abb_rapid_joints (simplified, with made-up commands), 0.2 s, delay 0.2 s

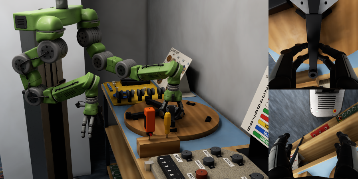R joints -5 -65 68 111 119 150 34, 266 -182 58, 0 0 -100, 0 100 0, 126, tips 18 -74 147, 18 74 147, -18 74 147, -18 -74 147. L joints -19 38 33 33 49 -137 -98, 623 25 97, -3 6 -100, 97 22 -2, 24, tips 19 20 146, 18 -20 146, -18 -18 145, -18 19 145. Torso joints 673. Base. Camera 966 -1565 782, -31 90 -32, 95 32 -1
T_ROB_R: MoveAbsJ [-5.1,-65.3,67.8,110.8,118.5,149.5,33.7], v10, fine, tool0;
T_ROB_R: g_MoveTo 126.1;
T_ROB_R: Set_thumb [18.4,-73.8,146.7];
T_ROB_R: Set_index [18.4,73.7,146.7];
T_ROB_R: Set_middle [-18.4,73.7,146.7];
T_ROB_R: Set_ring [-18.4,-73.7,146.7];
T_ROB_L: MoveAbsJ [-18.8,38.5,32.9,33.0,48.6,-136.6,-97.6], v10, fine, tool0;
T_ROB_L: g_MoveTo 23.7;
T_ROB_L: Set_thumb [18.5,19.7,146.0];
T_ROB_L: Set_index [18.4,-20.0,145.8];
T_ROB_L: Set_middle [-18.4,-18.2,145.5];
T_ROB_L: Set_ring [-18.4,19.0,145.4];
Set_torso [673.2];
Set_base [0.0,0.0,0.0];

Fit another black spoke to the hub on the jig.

T_ROB_L: MoveAbsJ [-18.9,38.3,31.6,33.6,47.4,-134.9,-98.7], v30, fine, tool0;
T_ROB_L: g_MoveTo 8.8;
T_ROB_L: Set_thumb [18.5,-10.9,130.5];
T_ROB_L: Set_index [18.4,21.9,119.9];
T_ROB_L: Set_middle [-18.4,21.6,121.9];
T_ROB_L: Set_ring [-18.4,-20.3,122.6];
